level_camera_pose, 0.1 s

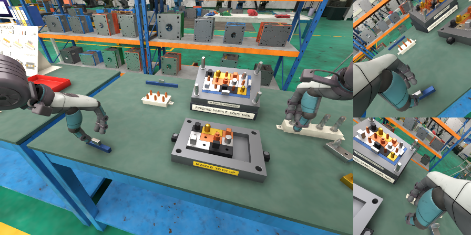R 368 312 390, 1 100 0, 31 -1 95, 30, tips 21 33 153, 33 83 154, 9 83 154. L -270 358 385, 1 100 0, -43 0 -90, 27, tips 21 -34 153, 34 -82 155, 9 -82 154. Base. Camera 425, 0 61 79, 100 0 0
R592578348501600500531499595030t500500500i500500500m500500500 L433590346501600500457500410027t500500500i500500500m500500500 B500500500

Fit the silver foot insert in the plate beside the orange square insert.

R604578346500600501507499600030 L433590346500600500457500410028
